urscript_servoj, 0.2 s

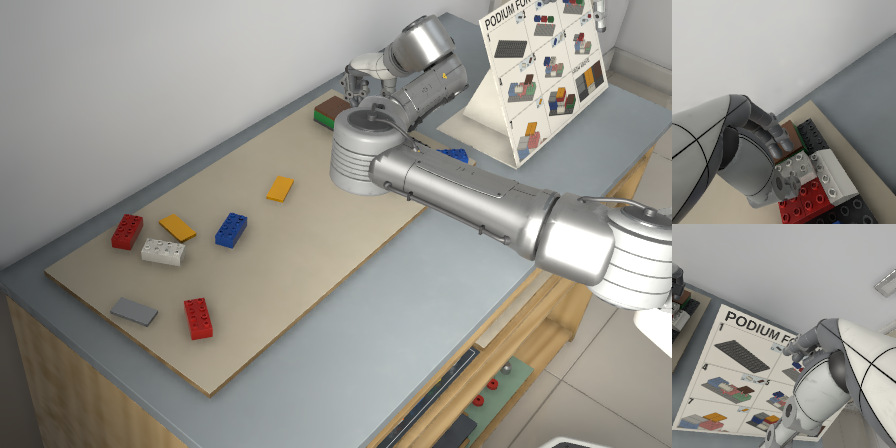R joints 83 61 -41 102 -109 99 -128, 610 -177 300, 0 0 -100, 100 0 0, 104, tips 9 -10 133, 25 112 135, 7 113 135, -11 113 131. L joints 78 42 -76 92 46 -78 90, 783 128 77, 5 -2 -100, -95 -30 -4, 32, tips 15 -28 134, 25 -76 135, 7 -76 135, -12 -47 60. Torso joints 580. Base. Camera -295 985 979, 60 -45 -66, -54 -84 9
servoj([1.4473, 1.0565, -0.7098, 1.7716, -1.8979, 1.7326, -2.2280]) # right
rq_move(0) # right
set_thumb([0.009, -0.010, 0.133]) # right
set_index([0.025, 0.112, 0.135]) # right
set_middle([0.007, 0.113, 0.135]) # right
set_ring([-0.011, 0.113, 0.131]) # right
servoj([1.3559, 0.7366, -1.3306, 1.6061, 0.8071, -1.3634, 1.5673]) # left
rq_move(177) # left
set_thumb([0.015, -0.028, 0.134]) # left
set_index([0.025, -0.076, 0.135]) # left
set_middle([0.007, -0.076, 0.135]) # left
set_ring([-0.012, -0.047, 0.060]) # left
set_torso([0.580])
set_base([0.000, 0.000, 0.0000])

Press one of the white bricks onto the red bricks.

servoj([1.4479, 1.0559, -0.7102, 1.7696, -1.8977, 1.7329, -2.2293]) # right
servoj([1.3795, 0.7455, -1.3256, 1.6135, 0.8327, -1.3779, 1.5598]) # left
rq_move(148) # left
set_thumb([0.014, -0.021, 0.134]) # left
set_index([0.025, -0.081, 0.135]) # left
set_middle([0.007, -0.081, 0.135]) # left
set_ring([-0.011, -0.046, 0.066]) # left
set_torso([0.579])
set_base([0.000, 0.000, -0.0002])
